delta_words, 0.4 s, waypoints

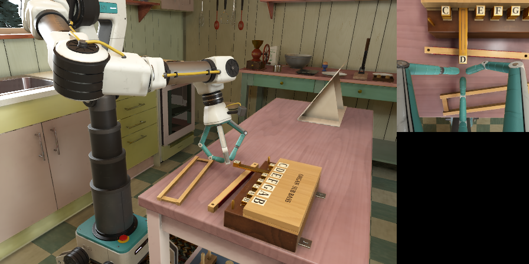R 97 408 776, 25 96 -14, -85 14 -51, 17, tips 0 -15 168, 12 7 167, -13 8 168. Base. Camera 438, 0 35 94, 100 -1 0

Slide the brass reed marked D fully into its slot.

R near 1 tipaway 0 close 8t500505497i496498497m506497497 B500500500
